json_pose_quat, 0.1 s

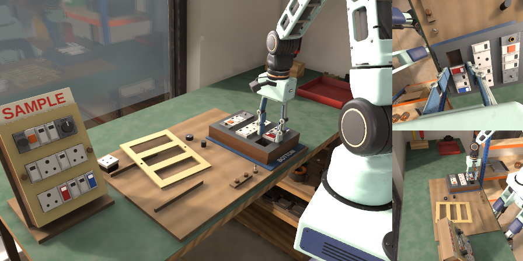R 326 -245 87, 0 0 -100, 98 -19 0, 54. Base. Camera -5 668 611, 48 -73 -49, -83 -56 2
{"arm": {"position": [0.326, -0.245, 0.087], "rotation": [0.002, -0.771, -0.637, 0.001], "gripper": 0.054}, "base": [0.000, 0.000, 0.000]}

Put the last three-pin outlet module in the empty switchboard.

{"arm": {"position": [0.327, -0.244, 0.098]}}
